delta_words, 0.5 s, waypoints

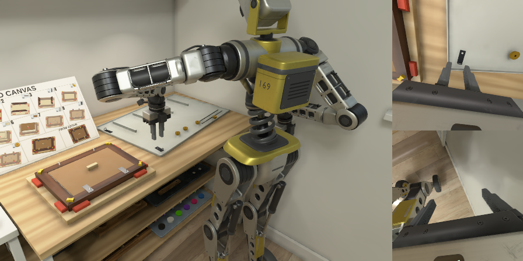R 457 652 1160, 18 98 9, 76 -20 61, 110. L -144 556 1013, 0 100 -1, 69 1 72, 29. Base. Camera 637, 2 46 89, 100 -4 0

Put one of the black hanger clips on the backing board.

R right 0 L right 6 down 25 away 11 tipaway 0 B500500500
